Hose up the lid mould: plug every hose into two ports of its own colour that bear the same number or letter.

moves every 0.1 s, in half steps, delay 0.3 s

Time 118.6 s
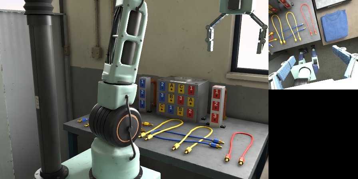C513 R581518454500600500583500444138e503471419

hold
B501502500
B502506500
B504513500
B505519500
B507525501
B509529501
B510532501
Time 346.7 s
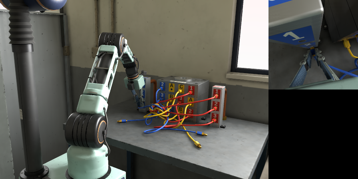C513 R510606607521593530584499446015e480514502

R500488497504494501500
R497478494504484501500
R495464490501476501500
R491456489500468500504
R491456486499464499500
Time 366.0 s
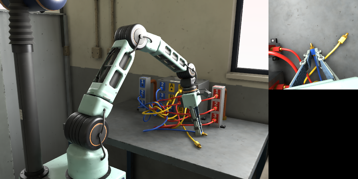C513 R576614527523597489457500410014e499507484

R490470491500492503500
R481448480502486507500
R471432476503482508500
R462422476505476510500
R455424481503472511500
R453432489500470511500
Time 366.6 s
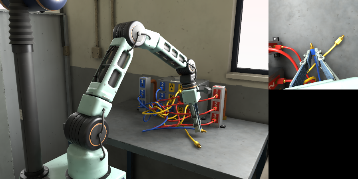C513 R574607525522597491462500407014e497503479

R450440498500468511500
R449446508499468510500
R449450511499468510500
R450456516499468510500
R451460518499468510500
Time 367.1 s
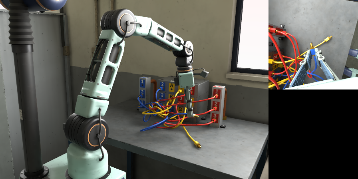C513 R562588521515599499488501401014e488495465

R450466519499466507500
R453474519499468507500
R454478518499468507500
R455480519497468506500
R458482519499468504500
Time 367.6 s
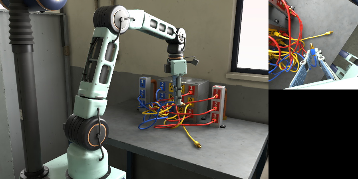C513 R549576525507600501519500402014e483492461

R458482519499466504500
R458484519499466504500
R456486522500466503500
R456486525499468501500
R453488527499468501500
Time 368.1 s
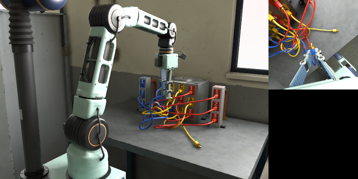C513 R537571530502600501548500412014e480492460

R450492533500466500500
R448494539503466500500
R441494546504468498500
R438498552504468498500
R437502556506470497500
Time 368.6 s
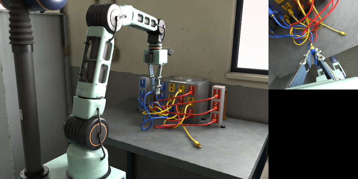C513 R524567537501600501573500432014e478491460

R436504564507472498500
R438502568508478497500
R444504573511484497500
R454506577513492495500
R465506576513498495500
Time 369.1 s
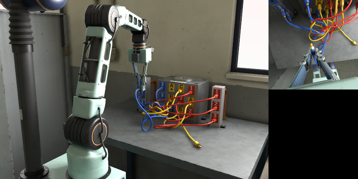C513 R507567552503600506590500456014e476492464

R479504549510502498500
hold
hold
hold
hold
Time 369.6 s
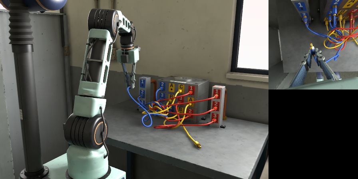C513 R496569570506599515593500462014e476495472

hold
R498502509504502498500
R498504523510504495500
R499508543515510492500
R503514562519516491500
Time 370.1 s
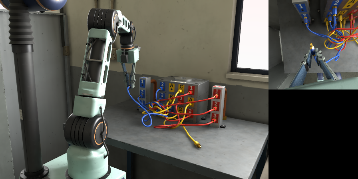C513 R496568570506598517592501462014e476494472

R510518577514522494500
R521518584506524497500e520536573
R533520582501518499500
R541518573501512501500
R532512554
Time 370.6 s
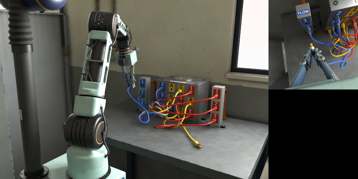C513 R497572585516595526586500449014e475496477

R523508534503500500500
R516502521
R512500514
R506498508
hold
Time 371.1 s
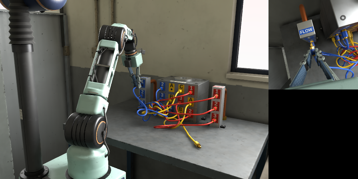C513 R505575601517595526583500444014e481508495

hold
hold
R500502503
R503502506
R505502510
R508500512
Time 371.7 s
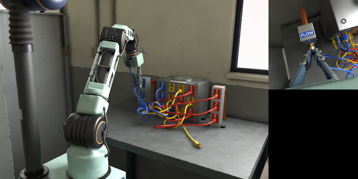C513 R507575602517595526583500444014e481509496

R509500514
R509500514
R506502511
R506502508501500499500
R505502507
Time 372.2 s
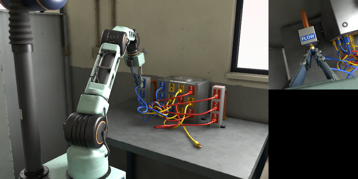C513 R508575605517595526583500444014e482512499

hold
R506502508
R511502515
R515502525
R518502528
R521502533
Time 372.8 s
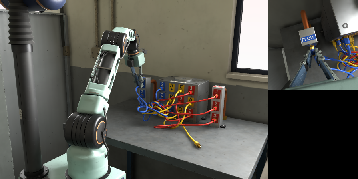C513 R509575606517595525583500444014e482513501

R523502534
R524502536
hold
R521504533
R514502521
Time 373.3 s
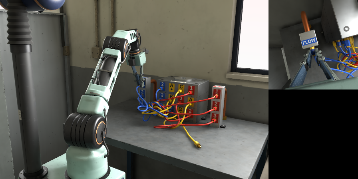C513 R510575607516596523583499444014e484519506

R505502507
R500502500
R497502497
R497500497
hold
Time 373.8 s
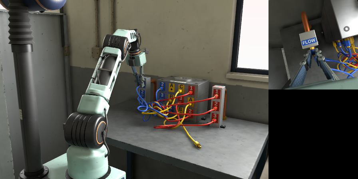C513 R510576607517596524583500444014e483517504

hold
R497500497500500500515
hold
hold
hold
hold
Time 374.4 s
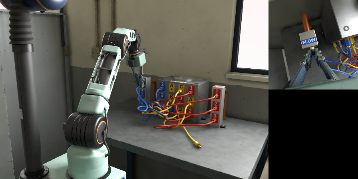C513 R510576607518595526583500444016e483514502

hold
R501492499
R498478496500502500500
R495458485499508501500
R493442469494514503500
R497444453493522505504
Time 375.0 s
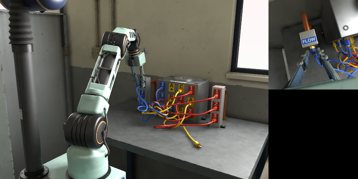C513 R510574606518595526583500444030e483514501

R505466439495528506500
R513486427495532506500
R517492426495534506500
R520496428495534506500
R524498427495534506500
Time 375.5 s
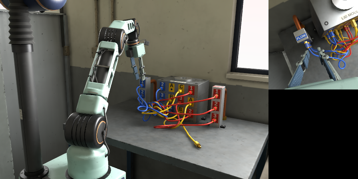C513 R509563595518597519570500429034e481509497

R525500428495532506500
R525502431496532504500
R528506431497534503500
R530506432497534503500
R533508435499534504500
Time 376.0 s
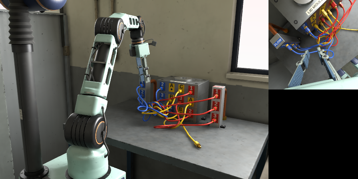C513 R516562575517598509545500410034e480501484

R536512438497534503500
R536514438499534501500
R536514440499534501500
R536512443500532500500
R539514446499532499500
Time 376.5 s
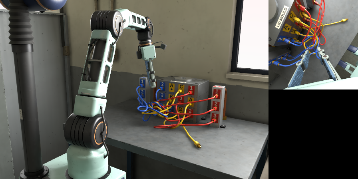C513 R524564557517599502514500401034e479496474

R537514447499534499500
R539516449499534499500
R538514450498534496500
R536514449498534496500
R535514450498534496500
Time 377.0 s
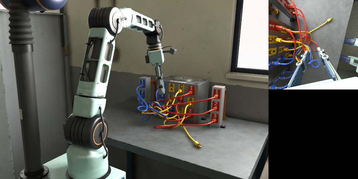C513 R535568541517599497482500402034e478493468

R536514455498532496500
R535516456497532497500
R535518456496534496500
R534520458497534494500
R532520459497532494500
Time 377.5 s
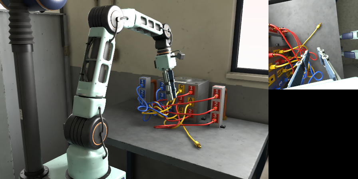C513 R545572528518598490452500412034e479492465

R532522456496532496500
R532524459494532495500
R534526460494534495500
R532530462493534496500
R532536462493532496500
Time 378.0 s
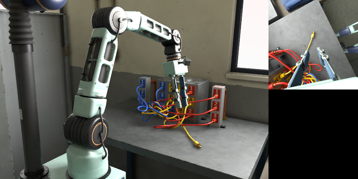C513 R554578516518597481427500432034e481493466

R531542463493532496500
R531550460493532496500
R531558463493532496500
R526554469493528496500
R519538479496518499500
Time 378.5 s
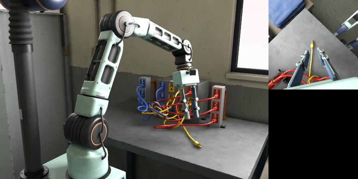C513 R563588506513594470409499458034e487497472

R511520488499510499500
hold
hold
hold
hold
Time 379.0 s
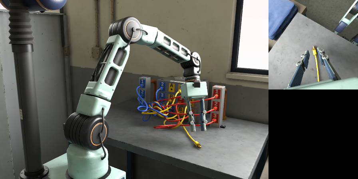C513 R568598499509593464403500476034e494502478

R499522501500502500500
R497542503500504500500e515512511
R499548504499504499500e516514512
R500542503499504499500
R499536504500504500500
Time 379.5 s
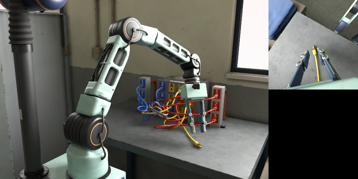C513 R568601499509593464403500477034e494502479

R499530504500504500500
R499524501500504500500
R499516501
R500508500
hold
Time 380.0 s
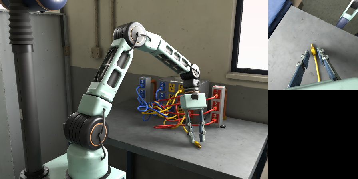C513 R568612500507592462402500481034e498506482

hold
R500500500500500500466
hold
hold
hold
hold
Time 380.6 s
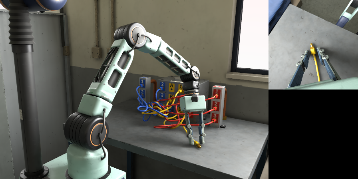C513 R568613500507592462402500481031e498506483

hold
hold
hold
R500490503501494501500
R497476506503488500500
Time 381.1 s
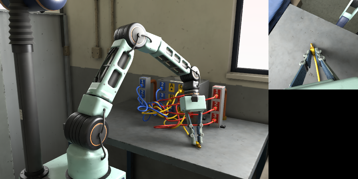C513 R568613500507592462402500481017e498506483

R495458512504480501500
R492442517506470503500
R492438520506466503500
R492440520506466503500
R492442523506466503500
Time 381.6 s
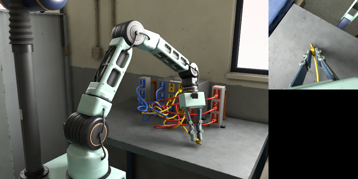C513 R567608502510593465404500473016e496504480

R492444523504468504500
R493446526504468504500
R493448529504466504500
R490448529504466504500
R490448529504466504500
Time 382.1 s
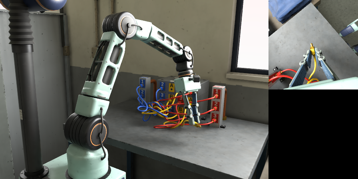C513 R565592508517595474417500444016e489497472

R493450529504468504500
R491450530503466506500
R491454530502466504500
R491456530502466504500
R491462530502468504500
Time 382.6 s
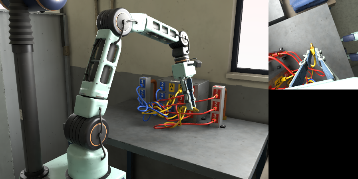C513 R563578516521597484440500420016e485495467

R491466530503466506500
R490472532503466506500
R490476529502468504500
R491478530502466504500
R490478529502466504500
